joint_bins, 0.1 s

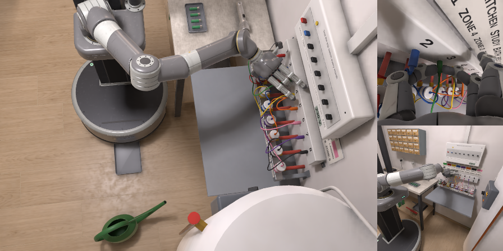R joints -23 71 79 97 61 -65 -40, 378 750 254, 46 75 -48, 70 2 71, 7, tips 0 -17 157, 30 95 176, 0 13 161, -30 95 176. Torso joints 736. Base. Camera 955 190 1597, -30 9 -95, 11 99 6

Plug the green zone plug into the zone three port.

127 128 128 127 128 128 128 0 128 120 132 128 134 125 128 141 135 128 137 123 128 128 128 128
